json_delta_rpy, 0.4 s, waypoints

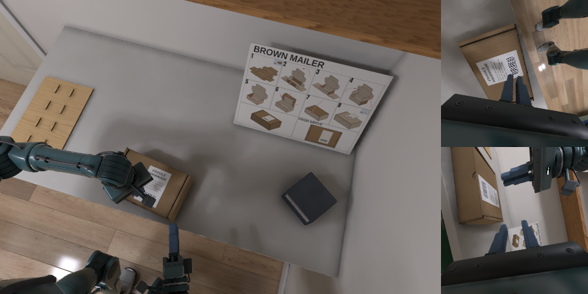R 346 -154 952, 88 47 -8, 9 1 100, 30. L 406 -12 944, 0 0 -100, -86 51 0, 7. Base. Camera 321 -297 1792, 33 13 -93, 39 -92 0

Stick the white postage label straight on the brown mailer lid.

{"right": {"position": {"x": 0.4, "y": 0.6, "z": -0.5}, "rotation": {"roll": 0.1, "pitch": 0.0, "yaw": 0.0}}, "left": {"position": {"x": -8.4, "y": 75.1, "z": 57.2}, "rotation": {"roll": 0.1, "pitch": 0.2, "yaw": 0.0}, "grip": 0.46}, "base": {"forward": 0.0, "left": 0.1, "turn_left": 0.0}}
